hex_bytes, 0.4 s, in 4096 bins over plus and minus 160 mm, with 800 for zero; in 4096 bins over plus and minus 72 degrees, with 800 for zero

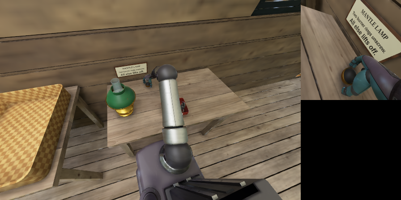R -26 706 754, 0 100 -1, -73 0 68, 73, tips 15 3 125, 23 90 126, 7 91 125, -10 40 66, -21 39 60. Base. Head -17 52. Camera 730, 0 79 61, 100 0 0

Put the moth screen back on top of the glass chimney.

80080080080080080074780188780180077B80080175F800800800800800800800800800800800800
